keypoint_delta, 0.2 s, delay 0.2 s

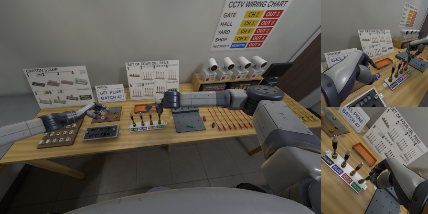R -5 518 414, -1 100 0, -35 0 94, 0, tips 14 39 124, 25 55 126, 6 51 124, -10 43 56, -22 42 51. L -305 481 372, 72 68 12, -13 30 -94, 10, tips 15 -29 124, 15 -64 125, 7 -44 74, -10 -40 66, -21 -39 60. Base. Head -7 49. Camera 656, 0 75 66, 100 0 0

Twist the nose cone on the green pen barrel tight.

R498500500488500500515500501t504516494i496487495m500497499r500500500l500500500 L500500500499502496500499504t500500500i500500500m500500499l500500500 B500500500
